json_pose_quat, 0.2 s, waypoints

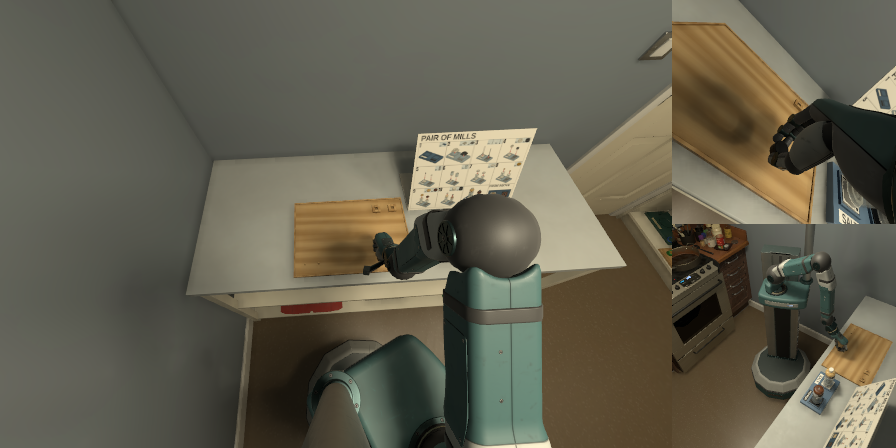R 251 446 69, 0 0 -100, 42 91 0, 17, tips 15 30 124, 24 60 126, 6 63 125. Base. Head 62 62. Camera -30 230 885, 22 42 -88, 88 -47 0
{"arm": {"position": [0.251, 0.446, 0.069], "rotation": [0.000, -0.218, -0.976, -0.002], "gripper": 0.017, "thumb": [0.015, 0.030, 0.124], "index": [0.024, 0.060, 0.126], "middle": [0.006, 0.063, 0.125]}, "base": [0.000, 0.000, 0.000], "head": [1.083, 1.081]}

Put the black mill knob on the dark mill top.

{"arm": {"position": [0.295, 0.433, 0.103], "rotation": [0.000, -0.264, -0.964, -0.002], "gripper": 0.002, "thumb": [0.016, 0.039, 0.122], "index": [0.023, 0.055, 0.125], "middle": [0.006, 0.058, 0.124]}}
